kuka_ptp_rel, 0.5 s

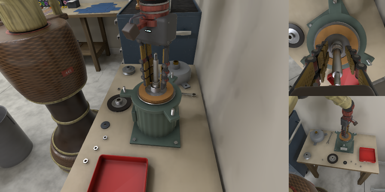R joints -1 30 28 76 0 45 -86, 688 9 921, 1 0 -100, 100 -6 1, 38. Torso joints 254. Camera 881 -316 1191, -45 60 -66, 83 55 -6

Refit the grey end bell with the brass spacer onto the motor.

PTP_REL {A1 -0.02, A2 -1.04, A3 -0.46, A4 0.31, A5 -0.01, A6 1.17, A7 0.03}
